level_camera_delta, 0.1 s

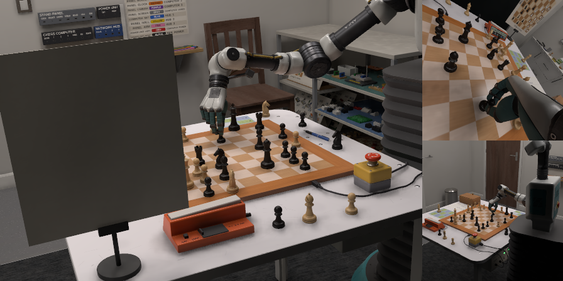R -10 535 1615, 0 100 0, -32 0 -95, 7, tips 16 35 124, 24 59 125, 6 55 124, -10 42 56, -22 42 51. Base. Camera 591, -2 33 94, 100 7 0

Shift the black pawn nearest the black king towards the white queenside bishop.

R501504500500500500503t500498500i499502500m500504501r500500500l501500500 B500500500
